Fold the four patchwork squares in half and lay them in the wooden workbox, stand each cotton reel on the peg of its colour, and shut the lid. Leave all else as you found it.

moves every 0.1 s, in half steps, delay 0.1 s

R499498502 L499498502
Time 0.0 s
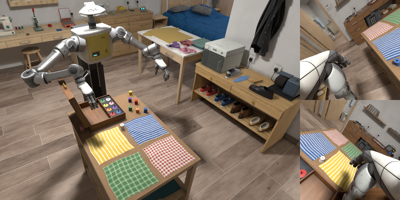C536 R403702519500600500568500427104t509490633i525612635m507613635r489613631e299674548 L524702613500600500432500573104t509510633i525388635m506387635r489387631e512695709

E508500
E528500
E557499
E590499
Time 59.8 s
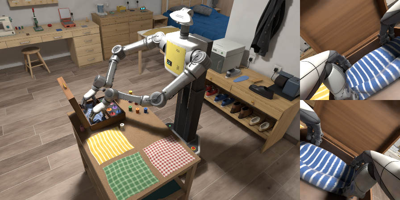C536 R383751567500600492417495445055t514520634i525590637m507593635r489594632e435674665 L405751533492600503583505556077t511494634i524401636m506400635r489402631e518700527

Rm500494500r500490500
Rt499500500i500497500m500495500r500492500
Rt499500500r500494500
Lt500498500i499500500m500501500r500503500
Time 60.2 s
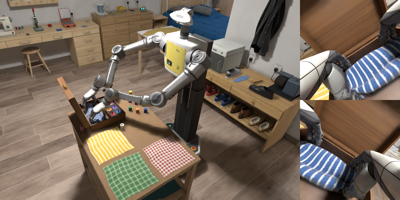C536 R383751567499600491417495445050t513519634i524586636m506585635r489583632e435674665 L405751534491600503583505556082t511498634i525400636m506400635r489400632e518700527

Rm500498500r500497500 Lt500493500i499503500m500503500r500505500
Lt500488500i499506500m500504500
Ri500499500 Lt500491500m500504500r500504500
Rr500499500 Lt500495500i500504500m500504500r500505500
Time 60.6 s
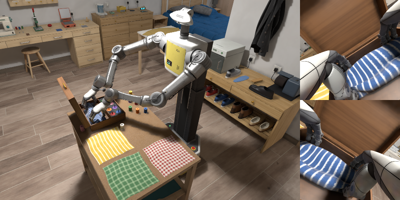C536 R383751567500600491417495445048t513519634i524585636m506583635r489579632e435674665 L405751534491600503583505556073t512492634i524403636m506402635r489404631e518700527

Lt499498500i500503500m500505500r500506500
Rr500499500 Lt499500500r500506500
Lm500503500
R503496502t499494502i501505501m500506501r500506501 L504498501500502500500t499505500i501497500m500497500r500497501
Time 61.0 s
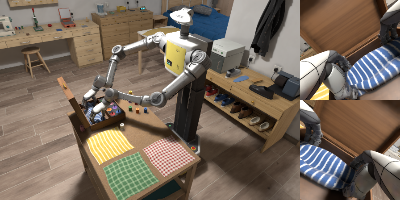C536 R383751567500600491417495445047t513519634i524584636m506582635r489578632e435674665 L405751534491600503583505556063t512487634i524408636m506408635r489411631e518700527

Rt497481501i501518501m500519501r500518501 L506496502t497514501i501488501m500487501r500485501e496494495
R506494502t496478500i500526499m500524501r500523501 L506494502t497520499i500481499m500481500r500477500
R506494502t497478498i500519499m500523499r500526499 L506494502t497517498i500486499m500484500r500481499
R506494502i500510499r500519498 L506494502i500492498m500491499
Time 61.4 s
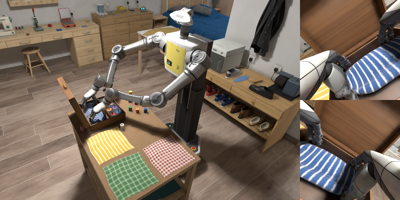C536 R383750567500600491417495445089t510500635i525606636m507603637r489598633e435673666 L406750534492600503583505555095t510504635i525392636m506393636r489393633e518700526

R505494503i500503499 L506494502
hold
R504494501 L506496502i500497499
R506494502 L506496502
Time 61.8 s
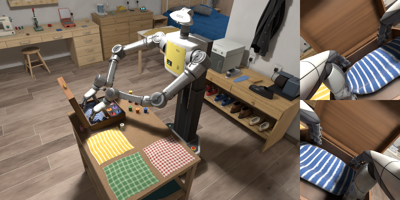C536 R384750568499600492417495445104t509490633i525612635m507612636r489613631e435673666 L406750534492600503583505555104t509510633i525392636m506387635r489387632e519700526

R506494502 L506494502
R506494502 L506494502
L506494502
R504494501 L506494502
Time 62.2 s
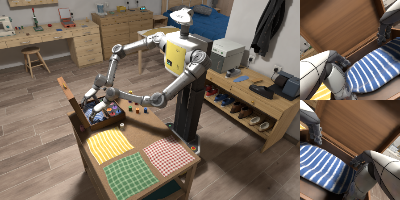C536 R384749568499600492417495445104t509490633i525612635m507612636r489613631e435673667 L407749535492600503583505555104t509510633i525390636m506387635r489387632e519700525

R506494502 L506494502
R506494502 L506494502
R506494502
hold
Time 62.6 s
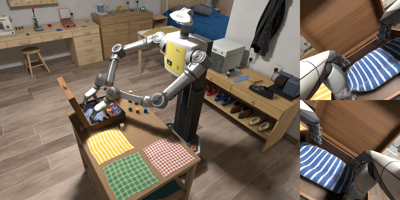C536 R385748569499600491417495445104t509490633i525612635m507612636r489613631e435672668 L407748535492600503583505555104t509510633i525390636m506387635r489387632e520701525

L504496501
hold
hold
R504498498498500499500 L502498501502500501500
R507498497495498497500 L499498504505500503500
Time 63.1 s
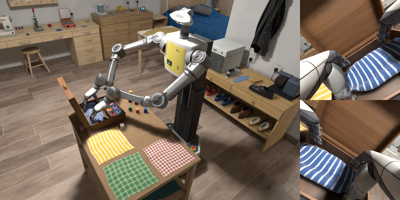C536 R385748569500600492417495445104t509490633i525612635m507612636r489613631e435672668 L408748535492600503583505555104t509510633i525390636m506387635r489387632e520701525

R509498494493498496500 L498498506507500504500
R510498492492500494500 L497498508508502506500
R512500489490500493500 L496500509510502507500
R512502489488500492500 L498502511512500508500
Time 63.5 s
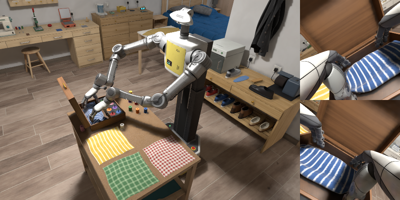C536 R386748568502599488417495445104t509490633i525612635m507612636r489613631e435673669 L407748536490599506583505555104t509510633i525390636m506387635r489387632e520702525

R510510492491500496500 L499510509507500507500
R505516496493498500500 L499516504504500505500
R502516497495498504500 L500518500498500506500
R501514498496500507500 L501514498494500508500
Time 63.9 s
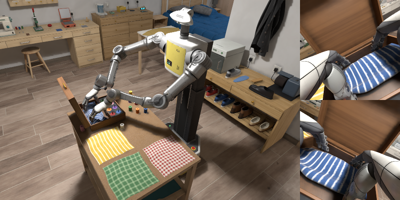C536 R388750566506598481417494445104t509490633i525612635m507612636r489613631e437676669 L406750539485598512583506555104t509510633i525390636m506387635r489387632e522703526

R501510498494500508500 L502508497494500508500
R498504499493500510500 L499502497494500508500
R499500497494500508500 L499500497494500508500
R501500498497502505500e505510496
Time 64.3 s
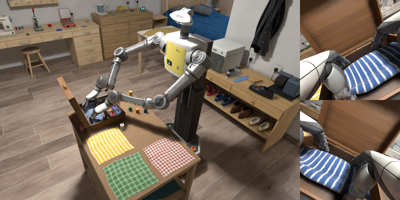C536 R387753565502597477418488445104t509490633i525612635m507613635r489613631e439681670 L405753538480598510583511555104t509510633i525390636m506387635r489387632e523705527

R501498498498500503500
L501498498501500503500
hold
hold
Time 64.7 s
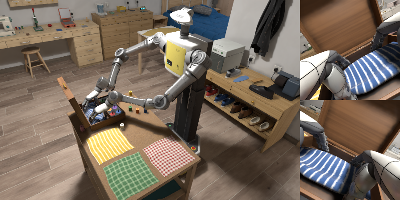C536 R387753565498597475418484445104t509490633i525612635m507613635r489613631e440683671 L404753538477597508583515554104t509510633i525390636m506387635r489387632e524706527

Lt501491501
Lt502484502
Lt503483501
Lt503483500
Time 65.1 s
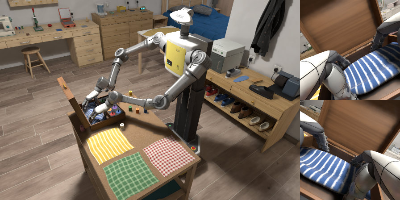C536 R387753565498597475418484445104t509490633i525612635m507613635r489613631e440683671 L404753538477597508582516554100t509505634i525390636m506387635r489387632e524706527

Lt502488499
hold
hold
hold
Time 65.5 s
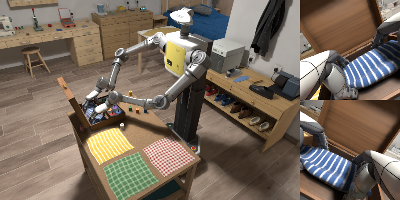C536 R387753565498597475418484445104t509490633i525612635m507613635r489613631e440683671 L404753538477597508582516554081t513486634i525390636m506387635r489387632e524706527

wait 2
Rt501508501
Rt502513502
Rt502515501
Rt503516500
Rt502514499
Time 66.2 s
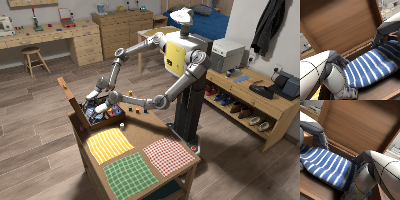C536 R387753565498597475418484445091t511505635i525612635m507613635r489613631e440683671 L404753538477597508582516554080t513484634i525390636m506387635r489387632e524706527

hold
hold
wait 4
Lt501493500
Lt503484501
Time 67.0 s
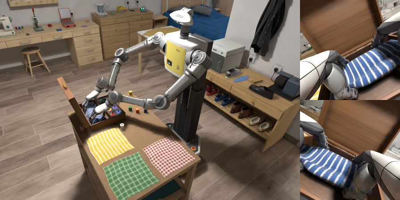C536 R387753565498597475418484445080t513516634i525612635m507613635r489613631e440683671 L404753538477597508582516554080t513484634i525390636m506387635r489387632e524706527

Lt502486502
Lt502486501
Lt502485499
hold
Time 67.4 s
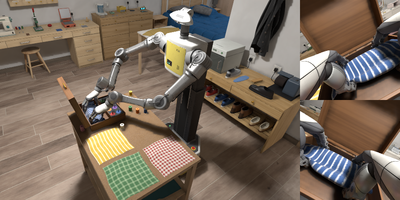C536 R387753565498597475418484445080t513516634i525612635m507613635r489613631e440683671 L404753538477597508582516554063t516467635i525390635m506387635r489387632e524706527

hold
Lt501496499
hold
hold
Rt502514501
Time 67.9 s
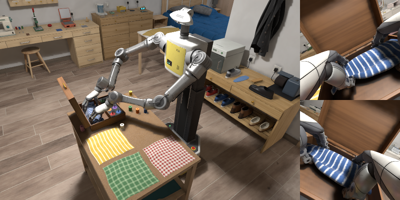C536 R387753565498597475418484445080t513516634i525612635m507613635r489613631e440683671 L404753538477597508582516554052t517457634i525389635m506387635r489387632e524706527

Rt502515502
Rt502515501
Rt503517499
hold
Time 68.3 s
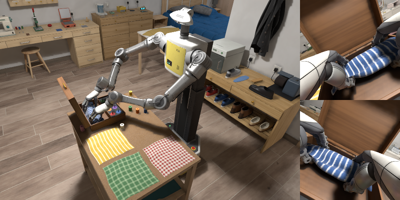C536 R387753565498597475418484445065t515531635i525612635m507613635r489613631e440683671 L404753538477597508582516554052t517456634i525389635m506387635r489387632e524706527

hold
hold
Rt500502500
hold
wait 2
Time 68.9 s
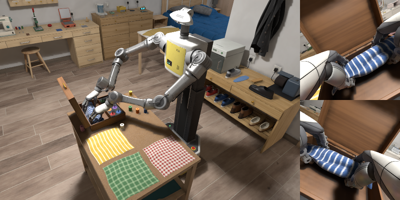C536 R387753565498597475418484445053t517543634i525612635m507613635r489613631e440683671 L404753538477597508582516554052t517456634i525389635m506387635r489387632e524706527

Lt499507501
Lt498512500
Lt497520502
Lt494535502
Lt494536500
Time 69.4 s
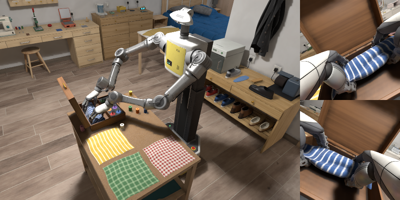C536 R387753565498597475418484445052t517544634i525612635m507613635r489613631e440683671 L404753538477597508582516554068t515472635i525389635m506387635r489387632e524706527

Lt496528497
Lt498514497
hold
hold
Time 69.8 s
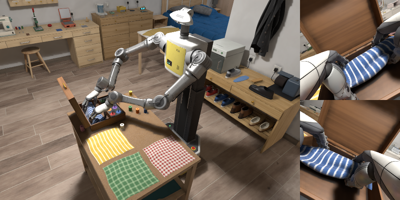C536 R387753565498597475418484445052t517544634i525612635m507613635r489613631e440683671 L404753538477597508582516554101t509506634i525389635m506387635r489387632e524706527

Rt498489500
Rt498490500
Rt496479502
Rt494465501
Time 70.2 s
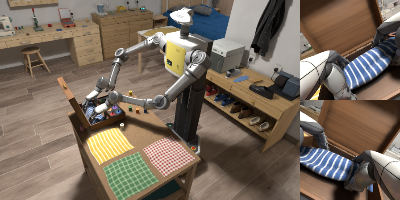C536 R387753565498597475418484445062t516534634i525612635m507613635r489613631e440683671 L404753538477597508582516554102t509506634i525389635m506387635r489387632e524706527

Rt494466500
Rt496473497
hold
hold
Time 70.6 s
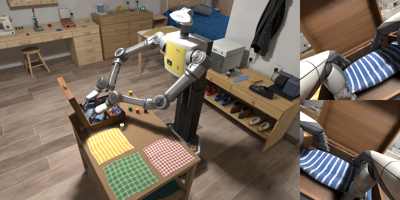C536 R387753565498597475418484445097t510499635i525612635m507613635r489613631e440683671 L404753538477597508582516554102t509506634i525389635m506387635r489387632e524706527

hold
R503490499503502499500 L506490499499500497500
R503484499505502496500 L506484499502500494500
R503474499506500494500 L506474499503500492500
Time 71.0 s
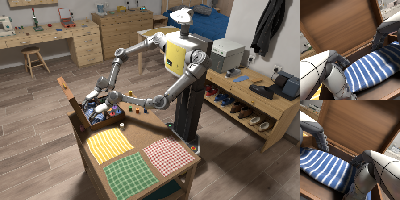C536 R387752565498597476418485445103t509493633i525612635m507613635r489613631e440682670 L404752538478597508583515554102t509507634i525389635m506387635r489387632e524706527

R502468501509500494500 L504468498504498491500
R500460500509502494500 L504462498504498491500e479474488
R498456499507502493500 L501458498504500491500e479472488
R498460496504500493500 L499458494503500492500
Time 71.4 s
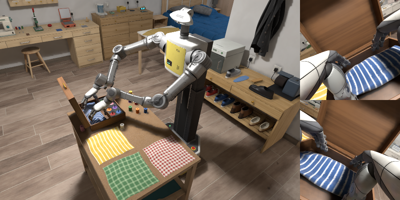C536 R386746565503598481416492446103t509493633i525612635m507613635r489613631e436675669 L405746538484598510583508555102t509507634i525389635m506387635r489387632e521702525

R496464495503500495500 L496464495503500495500
R496472495 L494472494
R498480496 L496482495501500498500
R499488497501500498500 L499490497
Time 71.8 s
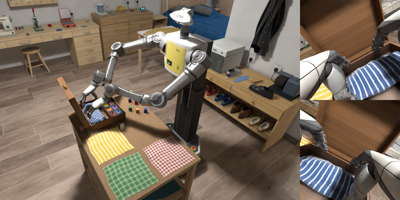C536 R385740564506598483416496446103t509493633i525612635m507613635r489613631e433668668 L403740537487598512583504555102t509507634i525389635m506387635r489387632e518699524

hold
hold
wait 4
R503500499
hold
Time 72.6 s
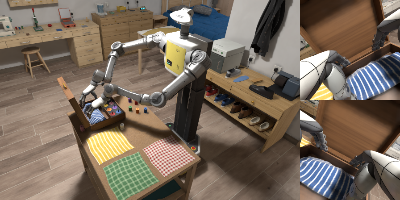C536 R385739564507598484416497446103t509493633i525612635m507613635r489613631e433667668 L403739537488598512583504556102t509507634i525389635m506387635r489387632e518698524

hold
hold
Rt501504501i500494501m500497500r500496500 Lt501496500i500501500m500504500r500503500
Rt501508501i500491501m500493500r500492500 Lt501493500i500505500m500507500r500507500
Rt502511500i500489500m500490500r500490500 Lt502490500i500507500m500510500r500509500
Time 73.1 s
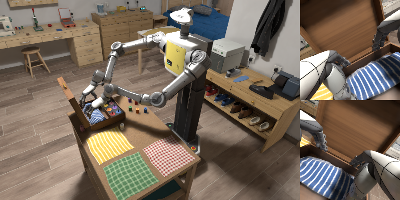C536 R385739564507598484416497446101t509494634i525610635m507612635r489612631e433667668 L403739537488598512583503556100t509506634i525390636m506388635r489388632e518698524

Rt502510500i500490500m500489500r500490500 Lt502490500i500505498m500510500r500510500
Rt501508500i500490500m500489500r500490500 Lt502489500i500503498m500511500r500510500
Rt501508500i500490500m500490500r500489500 Lt502489500i500504499m500511500r500511500
Rt502510500i500489500m500490500r500489500 Lt502489500i500507500m500511500r500511500
